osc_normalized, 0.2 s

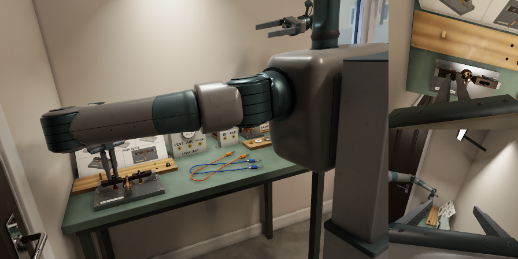R 550 -245 562, 34 94 -7, 91 -30 28, 128. L 576 524 81, 0 0 -100, 20 -98 0, 17. Base. Camera -408 618 546, 85 -41 -32, -46 -88 -10

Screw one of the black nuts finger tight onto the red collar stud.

[0.000, 0.000, 0.000, 0.000, 0.000, 0.000, -1.00, -0.002, 0.001, -0.001, 0.000, -0.002, -0.641, 1.00, 0.000, 0.000, 0.000]
